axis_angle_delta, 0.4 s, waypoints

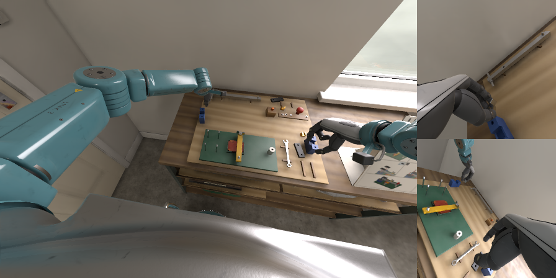R 410 -290 200, 0 0 -100, 94 35 0, 19, tips 15 23 124, 15 71 126, 7 43 74. L 652 109 94, 0 0 -100, -99 -13 0, 8, tips 15 -34 124, 24 -58 126, 6 -57 125. Base. Camera 128 12 589, 53 9 -84, 17 -99 0

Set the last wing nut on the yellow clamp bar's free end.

right position: 0.1 0.0 -0.1; gripper: 1.9; thumb: 0.0 0.0 0.0; index: 0.0 0.1 0.0; middle: 0.0 0.0 0.0
left position: 0.1 0.0 -0.1; gripper: 0.0; thumb: 0.2 -1.3 -0.4; index: -0.2 1.0 -0.4; middle: 0.0 0.3 -0.1
base: -4.3 0.0 0.0
